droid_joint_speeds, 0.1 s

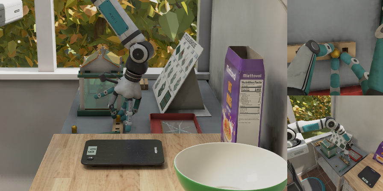R joints 12 76 66 2 58 -54, 597 -106 47, -33 10 -94, 73 66 -19, 20, tips 0 -17 147, 111 -36 131, 11 16 146, -11 15 147, -113 -37 129. Torso joints 912. Base. Camera 809 -1714 594, -7 96 -28, 100 8 1

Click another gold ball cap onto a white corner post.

[0.00, 0.02, -0.02, 0.00, 0.00, 0.00, 0.99, 0.000, 0.000, 0.000, 0.000, 0.000, 0.000, -0.008, -0.020, 0.001, 0.012, -0.009, 0.001, 0.000, 0.000, 0.000, -0.001, 0.000, 0.000, 0.00]
